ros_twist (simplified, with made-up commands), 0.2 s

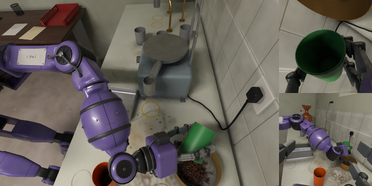R 517 -273 366, 43 90 -7, 89 -43 -11, 128. L 882 1 155, 87 43 -23, -48 70 -53, 70. Camera 760 -175 628, -15 59 -79, 99 13 -9

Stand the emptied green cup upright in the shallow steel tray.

right_twist: {linear: {x: 0.000, y: 0.000, z: 0.000}, angular: {x: 0.00, y: 0.00, z: 0.00}}
right_gripper: {position: 0.128}
left_twist: {linear: {x: -0.111, y: 0.026, z: 0.034}, angular: {x: -0.69, y: -0.24, z: -0.02}}
left_gripper: {position: 0.064}
